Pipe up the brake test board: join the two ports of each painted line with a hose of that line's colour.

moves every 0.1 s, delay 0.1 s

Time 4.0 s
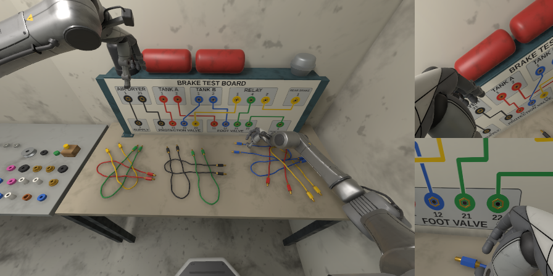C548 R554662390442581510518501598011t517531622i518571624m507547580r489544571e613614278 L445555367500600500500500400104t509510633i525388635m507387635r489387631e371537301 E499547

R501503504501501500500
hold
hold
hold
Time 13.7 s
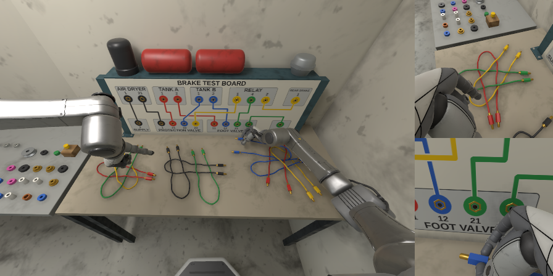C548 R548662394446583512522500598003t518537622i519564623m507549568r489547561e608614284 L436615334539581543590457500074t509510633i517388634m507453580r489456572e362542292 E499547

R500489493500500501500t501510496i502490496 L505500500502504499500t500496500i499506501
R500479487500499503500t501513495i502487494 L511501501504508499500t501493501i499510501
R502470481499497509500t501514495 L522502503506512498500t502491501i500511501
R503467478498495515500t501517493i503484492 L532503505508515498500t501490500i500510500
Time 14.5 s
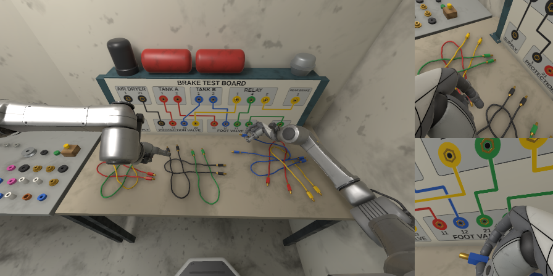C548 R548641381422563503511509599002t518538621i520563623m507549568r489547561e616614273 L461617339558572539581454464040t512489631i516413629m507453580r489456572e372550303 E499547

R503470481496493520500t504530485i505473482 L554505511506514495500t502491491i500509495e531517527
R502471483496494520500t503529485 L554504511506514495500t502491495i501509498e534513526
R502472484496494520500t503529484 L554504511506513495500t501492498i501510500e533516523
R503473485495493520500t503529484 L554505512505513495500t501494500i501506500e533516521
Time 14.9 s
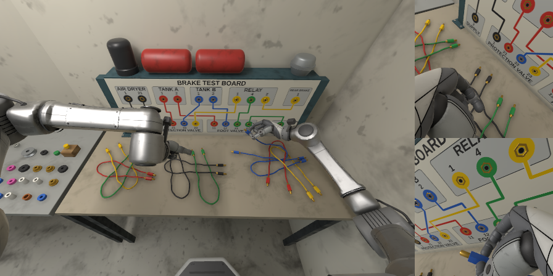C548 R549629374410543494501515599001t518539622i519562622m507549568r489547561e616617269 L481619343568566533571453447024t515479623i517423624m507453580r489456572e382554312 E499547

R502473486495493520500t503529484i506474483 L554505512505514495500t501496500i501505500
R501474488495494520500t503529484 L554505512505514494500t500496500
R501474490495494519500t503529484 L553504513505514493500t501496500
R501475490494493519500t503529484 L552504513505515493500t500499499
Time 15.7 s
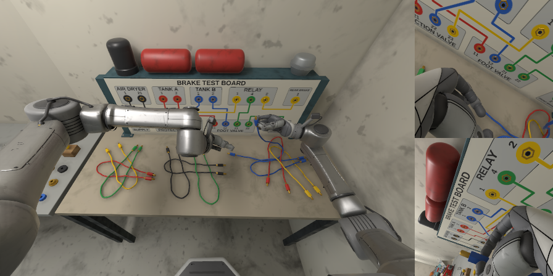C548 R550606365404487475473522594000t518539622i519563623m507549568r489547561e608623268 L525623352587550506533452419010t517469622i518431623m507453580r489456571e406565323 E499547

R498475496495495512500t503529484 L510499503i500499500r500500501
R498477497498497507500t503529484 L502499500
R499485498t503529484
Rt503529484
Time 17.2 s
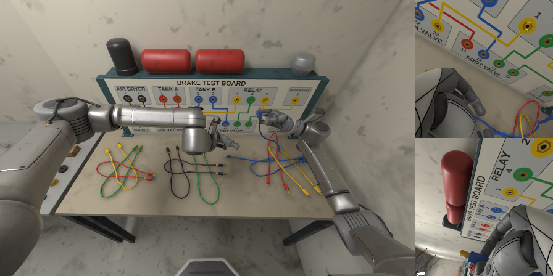C548 R550596364409471471464523590000t518539622i519563623m507549568r489547561e605624271 L529623353588547503529452417011t516469622i518429624m507453580r489456572e409566325 E499547

Rt503529484 L500497502504503501500
Rt503529484 L503498505508505503500
Rt503529484 L508499510511507505500
Rt503529484 L515500515513508505500
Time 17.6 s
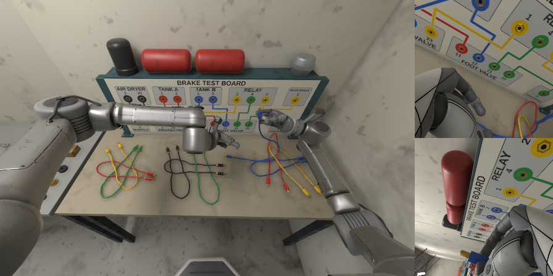C548 R550596364409472471464523590000t518539622i519563623m507549568r489547561e606624271 L530623355587550503526459412011t516469622i518429624m507453580r489456572e410565325 E499547

R499499499t503529484 L519500519514509504500
Rt503529483 L523502520514509503500
Rt503529483 L525504521514508502500
Rt503529483 L527505520515508501500
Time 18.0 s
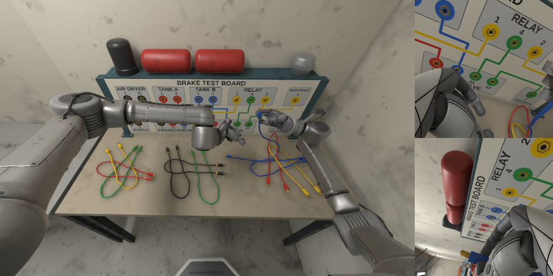C548 R550596364409471471464523590000t518539622i519563623m507549568r489547561e605624271 L539624363584554502516478404011t516469622i518429624m507453580r489456572e418564327 E499547

Rt503529483 L527506517515508501500
Rt503529484 L524506512513507500500
Rt503529484 L519506506509505499500e516518498
Rt503529483 L511504502505503499500e508520496
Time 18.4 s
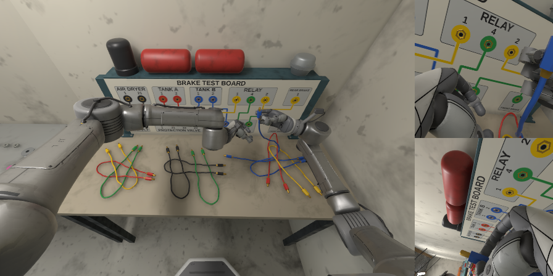C548 R550596364409471471464523590000t518539622i519563623m507549568r489547561e605624270 L550627370584554502505497400011t516469622i518429624m507453580r489456572e428568328 E499547

Rt503529483 Le503516496
Rt503529483
Rt503529483
Rt503529483
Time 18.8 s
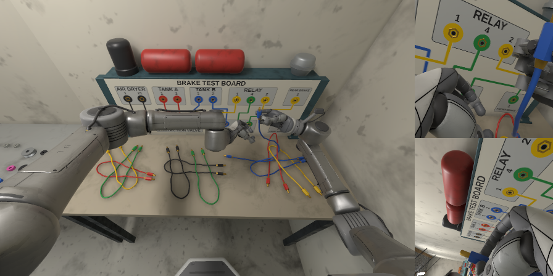C548 R550596364409472471464523590000t518539622i519563623m507549568r489547561e605624271 L552628370584554502503500400011t516469622i518429624m507453580r489456572e429574327 E499547

Rt503529483 L500499499
Rt503529483
Rt503529483
Rt503529483
Rt503529483
Rt503529483 L504499495
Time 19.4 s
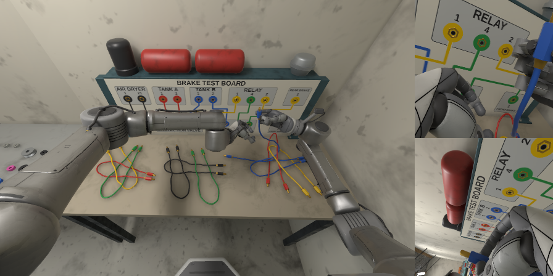C548 R550596364409471471464523590000t518540622i519563623m507549568r489547561e605624271 L552628370584554502503500400011t516469622i518429624m507453580r489456572e429574327 E499547

Rt503529483 L517499486501499500500e511524493
Rt503529483 L529499483e520537489
Rt503529483 L535500490e530528492
Rt503529483 L534499498t500497500i500503500e534510497
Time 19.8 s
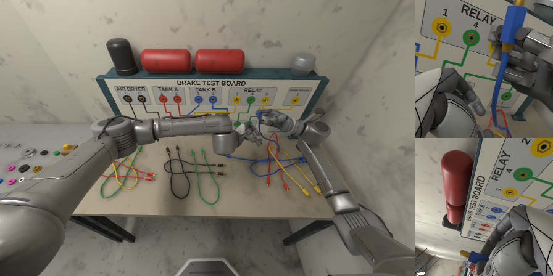C548 R550596364409472471464523590000t518540622i519563623m507549568r489547561e605624271 L560628366584554503504500400011t516469622i518429624m507453580r489456572e433582325 E499547

Rt503529483 L528499500t501495500i501505500e530502499
Rt503529483 L518499500t501495500i501505500e521501499
Rt503529483 L507500499t501495500i501505500e511505498
Rt503529483i506474483 L501500499t501495500i500505500e504511495
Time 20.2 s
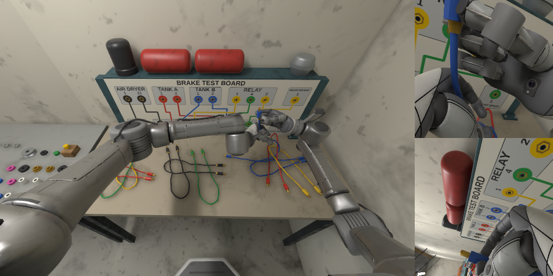C548 R549596364409471471464523590000t518540622i519563623m507549568r489547561e605624271 L570628366584554503504500400004t517464622i519434624m507453580r489456572e444585323 E499547

Rt503529483 L498503499t501495500i500505500e501519491
R499494499t503529483 L499507498t501495500i500505500e501532484
R499483499t503529483 L499513498t501495500i501505500e503548473
R500469498500502501500t503529483 L498519498t501495500i501506500e508561460
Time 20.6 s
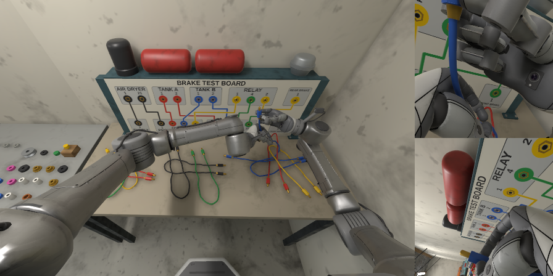C548 R550595364409472471464523590000t518540622i519563623m507549568r489547561e605624271 L571630366584554503504500400000t518458623i519440624m507453580r489456572e445592320 E499547

R501455498501505502500t503529483 L497526499t501495500i501505499e514562452
R502446498502507502500t503529483 L496531499t501494500i500506498e517551455
R504442498502507502500t503529483 L496533499t500497499i500504498r500500499e515535465
R506442498502508503500t503529483 L497531499t501494497i501507496m500500498r500500498e511520478
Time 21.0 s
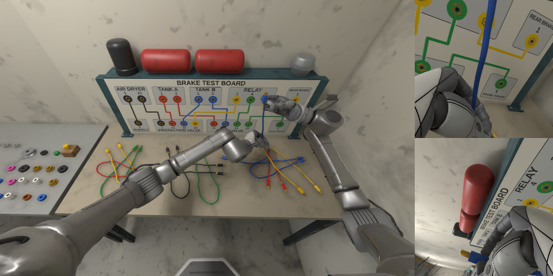C548 R551573364407470478471520594000t518540622i519563623m507549568r489547561e611619272 L570643366584554503503500400000t519455624i519443625m507453580r489456572e450618300 E499547

R507443499502508503500t503529483 L498524499t501490495i502510494m500500496r500500497e507510488
R507443499503508503500t503529483 L498515499t501490495i502511494r500500497e505504494
R508443499503508503500t503529483 Lt501490496m500500497r500500497
R509444498503509503500t503529483 Lt501490496i502510495m500500497r500500497
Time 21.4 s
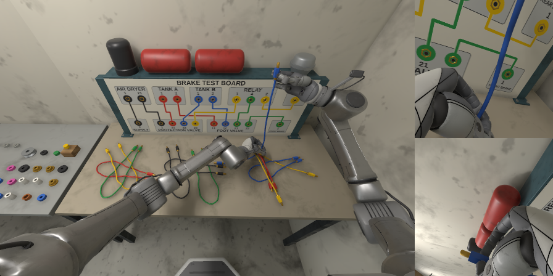C548 R554550365406467487481516597000t518540622i519563623m507549568r489547561e617612275 L569651366584554503504500400000t519454623i519444624m507453576r489456568e451621296 E499547

R509445498502509503500t503529483 L499499498t501490496m500500497r500500497
R510444499502509503500t502527484i505475484 Lt501490496m500500497r500500497
R509444499503509503500t501523488i504480489m500500499r500501499 Lt501490496m500500497r500499497
R508444499503509503500t500517491i503485493m500501498r500501498 Lt501490496m500500497r500499497
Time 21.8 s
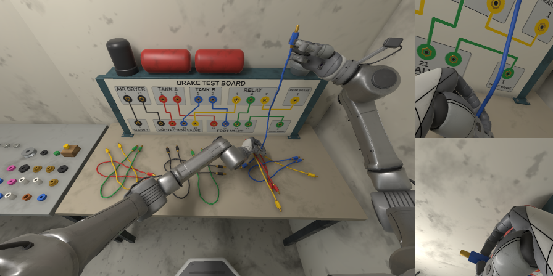C548 R559527365407464498493512599000t518540622i519563623m507549568r489547560e624601279 L569651366584554504504500400000t519454623i520444624m507453572r489456564e451622296 E499547

R507444499503509503500t499512493i501489495m500500498 Lt501490496m500500497r500499497
R506443498503510502500t499514493i501488494 Lt501490496m500500497r500499498
R505443497503510502500t500518491i502485492m500499501r500500501 Lt501490496m500499498
R503449497503508502500t501521490i504482490 Lt501490496m500499498r500499499
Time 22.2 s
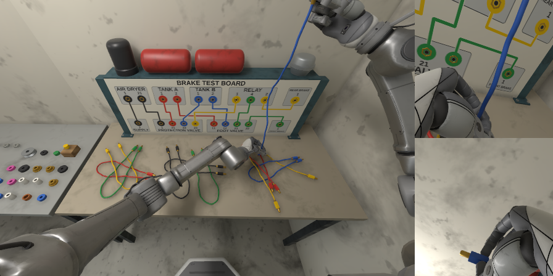C548 R562504366408461509506507600001t518539621i519563623m507549566r489547559e633584281 L569651366584554504504500400000t519454623i520444624m507453569r489454561e451622296 E499547

R501460498502505502500t501524488i504479488r500499501 Lt501490496m500499499r500499499
R500475499t502527486i505476486 Lt501490496
R499488499t503529484i506474483 Lt500497499i500503499m500500502r500500502
Rt502529484 Lt500498499i500502499m500501505r500502504
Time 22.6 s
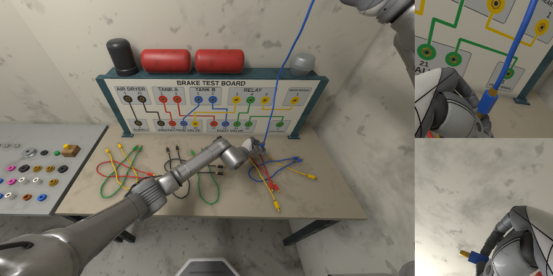C548 R563493366409459512511506599000t518539621i519563623m507549567r489547560e636574283 L569651366584554504504500400000t519455623i519443625m507452568r489454560e451622296 E499547

Rt502529484 Lt500499499m500501507r500502506
Rt502529484 Lm500501506r500502505
Rt502529483 Lt501497499i501503498r500501504
Rt502529483 Lr500500501
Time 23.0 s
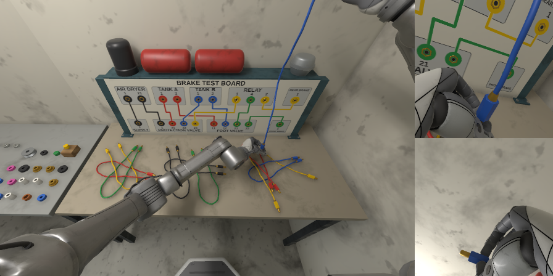C548 R563493366409459512511506599000t518539621i519563623m507549567r489547560e636574283 L569651366584554504504500400000t519456623i519443624m507453575r489456567e451622296 E499547

Rt502529483 Lt501496498i501503498m500499500
Rt502529484 Lt501497498m500499499r500499498
Rt502529483 Lm500500498
Rt502529483
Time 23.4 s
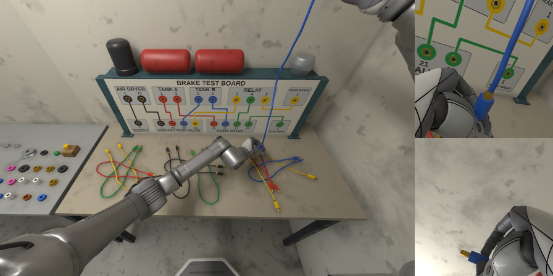C548 R563493366409459512511506599000t518539622i519563623m507549567r489547560e636574283 L569651366584554504504500400000t519455622i520443624m507453575r489455566e451622296 E499547

Rt502529483
Rt502529483
Rt502529483
Rt502529483 L495497498t500499499i500502498
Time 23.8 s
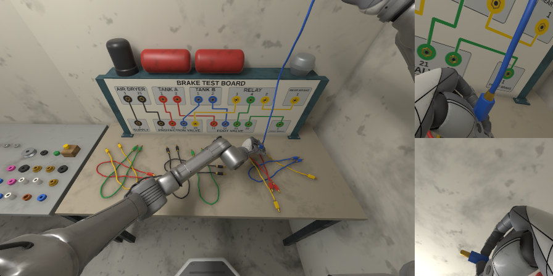C548 R563493366409459512511506599000t518539622i519563623m507549567r489547560e636574283 L569651366584554504504500400000t519455622i520443624m507453574r489455566e451622296 E499547

Rt502529483 L486493496t499504500i499496500m499500502r500501502
Rt502529483 L474488493t498512500i499488500m500501504r500501504
Rt502529483 L460483489500499500500t497514500i498485500m500501504r500501505
Rt502529483 L452481486498497501500m500500502
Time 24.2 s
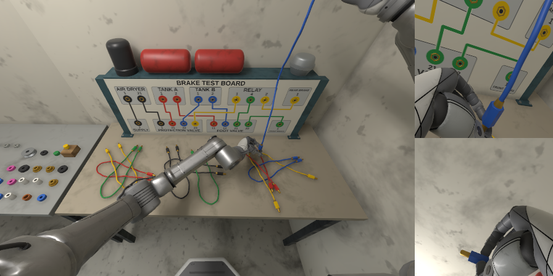C548 R563493366409459512511506599000t518539622i519563623m507549567r489547560e636574283 L559647364584554504505501400007t517466622i519432624m507454577r489456570e441624294 E499547

Rt502529483 L448481485495493503500m500499503
Rt502529483 L450482486492490504500t500501500i500499500e473512481
Rt502529483 L456484486491490504500i500501500e460485512
Rt502529483 L459486488492491503500t500499500e447456540
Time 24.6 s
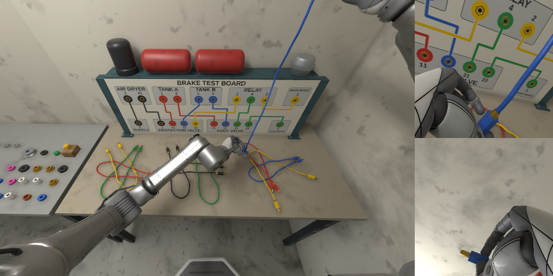C548 R563493366409459512511506599000t518539622i519563623m507549567r489547560e636574283 L540640359581558509517492402014t516470622i518428623m507453580r489457571e426626291 E499547

Rt502529483 L454487490493490503500e449459532
Rt502529483 L448487488492489503500i500501500e460480506
Rt502529483 L447485485491489503500e466492493
Rt502529483 L447484484491490502500t500499500i500501500
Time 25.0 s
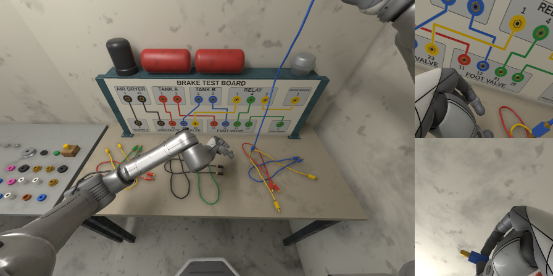C548 R563493366409459512511506599000t518539622i519563623m507549567r489547560e636574282 L523636355577562514530484406013t516470622i518429623m507453580r489457571e411616297 E499547

Rt502529483 L447486485491490501500
Rt502529483 L446487486491489501500
Rt502529483 L446487487491489501500
Rt502529483 L446487487491490500500e467489485
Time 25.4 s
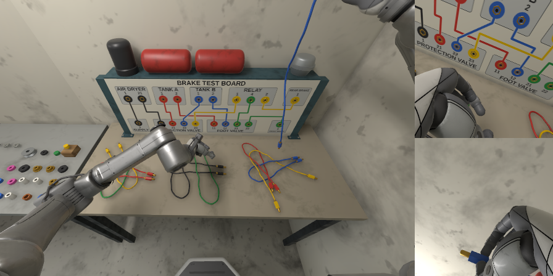C548 R563493366409459512511506599000t518539622i519563623m507549567r489547560e636574283 L501630350573565518545474414012t516469622i518429623m507453580r489457571e397613292 E499547

Rt502529483 L446488486491490500500e466489482
Rt502529483 L446488486491490499500e466486480
Rt502529483 L446488486492490499500e465483478
Rt502529483 L445489486492489499500e464482475
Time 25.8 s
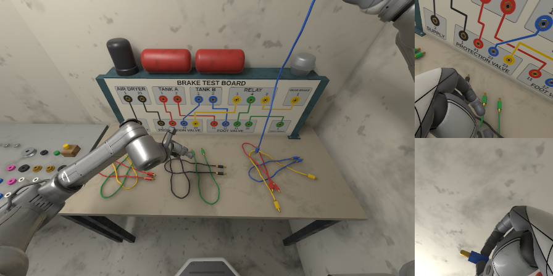C548 R563493366409459512511506599000t518539622i519563623m507549567r489547560e636574283 L476625344571567521557462427012t516469622i518429623m507453580r489457571e378607282 E499547

Rt502529483 L445489486492489498500e465480473
Rt502529483 L445490487491489497500e466478470
Rt502529483 L445490487491489497500e467477467
Rt502529483 L445490487492489497500
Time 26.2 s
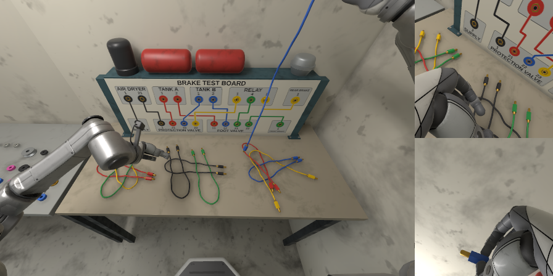C548 R563493366409459512511506599000t518539622i519563623m507549567r489547560e636574283 L457622340570568523565454440012t516469622i518429623m507453580r489457571e367600273 E499547

Rt502529483 L445491487492489496500
Rt502529483 L445491487492489495500
Rt502529483 L445492487492488495500e476473459
Rt502529483 L445493487492487494500e481475459
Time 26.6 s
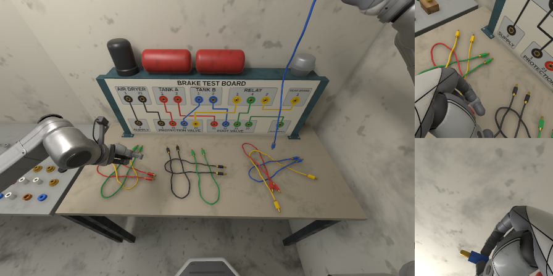C548 R563493366409459512511506599000t518539622i519563623m507549567r489547560e636575283 L434618335570566527570444456012t516469622i518429623m507453580r489457571e354589257 E499547

Rt502529483 L446494487492487493500e485476459
Rt502529483 L446494487492486493500e488477459
Rt502529483 L448496488493485492500e493482463
Rt502529483 L452498490493485491500e496489468
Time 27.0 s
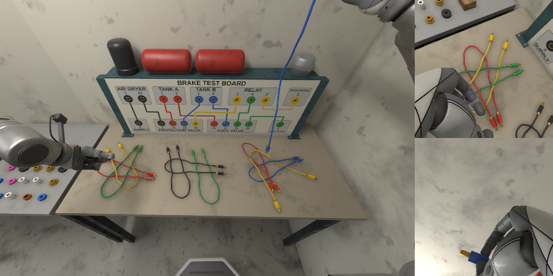C548 R563493366409460512511506599000t518539622i519563623m507549567r489547560e636575283 L409615331570562534570431480012t516469622i518429623m507453580r489457571e346577235 E499547

Rt502529483 L456500491493485490500e499497473
Rt502529483 L461502493494486490500
Rt502529483 L468506496496490493500
Rt502529483 L476509500
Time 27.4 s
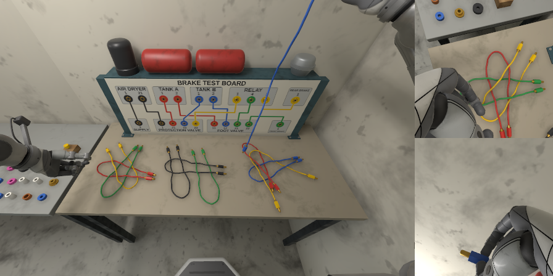C548 R563493366409460512511506599000t518539622i519563623m507549567r489547560e637574283 L393616329571556542562422499012t516469622i518429623m507453580r489457571e346576225 E499547

Rt502529483 L486508501
Rt502529483
Rt502529483
Rt502529483
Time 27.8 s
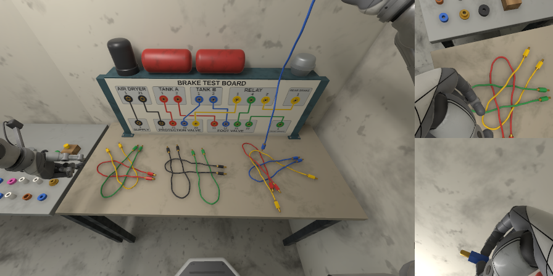C548 R563493366409460512511506599000t518539622i519563623m507549567r489547560e636574283 L389618329571556543562421500012t516469622i518429623m507453580r489457571e347577224 E499547

Rt502529483
Rt502529483
Rt502529483
Rt502529483 L502499500
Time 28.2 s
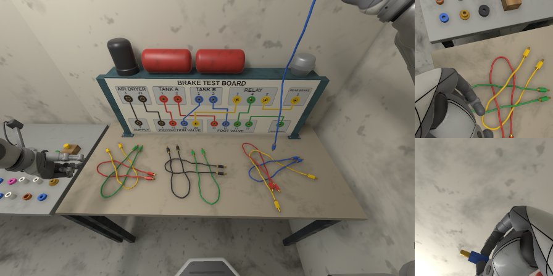C548 R563493366409459512511506599000t518539622i519563623m507549567r489547560e636574283 L389618329571556543562422500012t516469622i518429623m507453580r489457571e347577224 E499547

Rt501529483
Rt501529483
Rt501529483
Rt501529483
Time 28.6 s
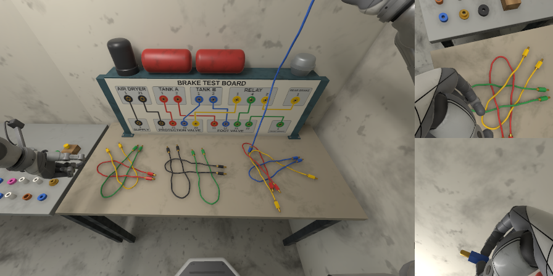C548 R563493366409459512511506599000t518539622i519563623m507549567r489547560e636574283 L389618330571556543562422500012t516469622i518429623m507453580r489457571e347577224 E499547

Rt501529483
Rt501529483
Rt501529483
Rt501529483
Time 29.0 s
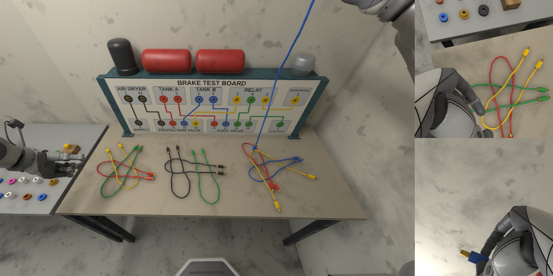C548 R563493366409459512511506599000t518539622i519563623m507549567r489547560e636574283 L389618329571556543562422500012t516469622i518429623m507453580r489457571e347577224 E499547

Rt501529483
Rt501529483
Rt501529483
Rt501529483
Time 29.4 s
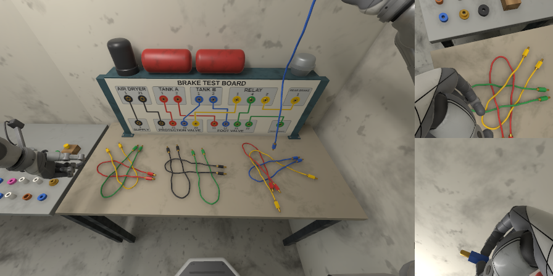C548 R563493366409459512511506599000t518539622i519563623m507549567r489547560e636574283 L389618330571556543562422500012t516469622i518429623m507453580r489457571e347577224 E499547

Rt501529483
Rt501529483
Rt501529483
Rt501529483
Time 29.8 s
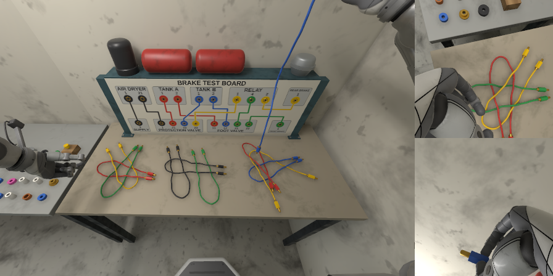C548 R563493366409459512511506599000t518539622i519563623m507549567r489547560e636574283 L389618329571556543562422500012t516469622i518429623m507453580r489457571e347577224 E499547

Rt501529483
Rt501529483
Rt501529483
Rt501529483
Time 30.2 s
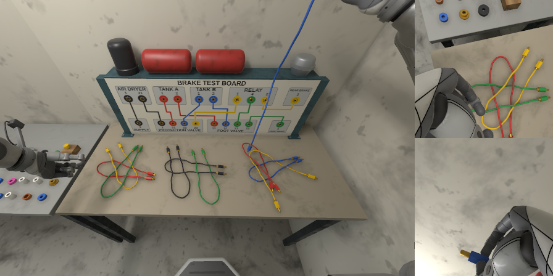C548 R563493366409459512511506599000t518539622i519563623m507549567r489547560e636574283 L389618329571556543562422500012t516469622i518429623m507453580r489457571e347577224 E499547

Rt501529483
Rt501529483
Rt501529483
Rt501529483
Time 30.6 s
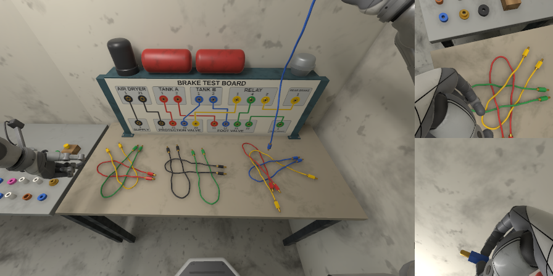C548 R563493366409459512511506599000t518539622i519563623m507549567r489547560e636574283 L389618329571556543562422500012t516469622i518429623m507453580r489457571e347577224 E499547

Rt501529483
Rt501529483
Rt501529483
Rt501529483
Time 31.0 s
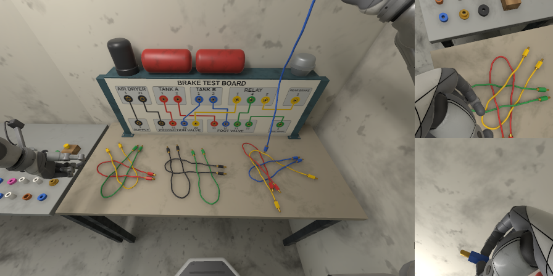C548 R563493366409459512511506599000t518539622i519563623m507549567r489547560e636574283 L389618329571556543562422500012t516469622i518429623m507453580r489457571e347577224 E499547

Rt501529483
Rt501529483
Rt501529483
Rt501529483
